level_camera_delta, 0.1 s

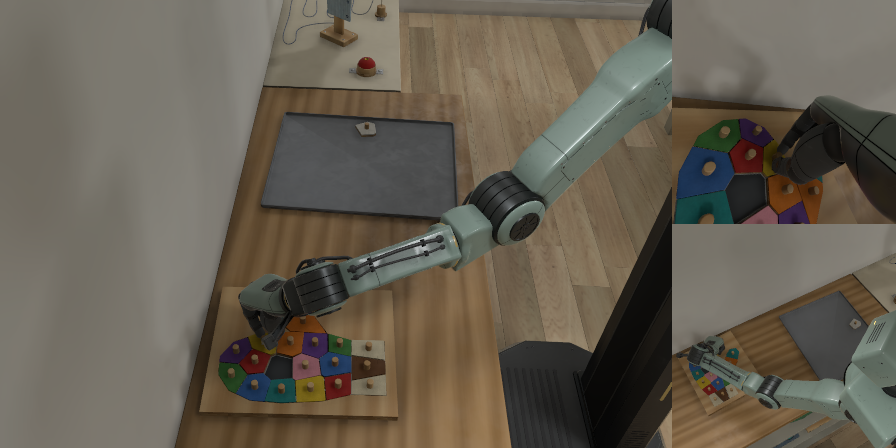R -121 1009 744, -2 100 3, -70 -3 71, 0, tips 19 43 149, 21 70 150, 8 52 85, -13 49 76. Base. Camera 1046, 1 70 72, 100 -1 0

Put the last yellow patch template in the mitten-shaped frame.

R499502501t500499500i500501500m500500500r500500501 B500500500
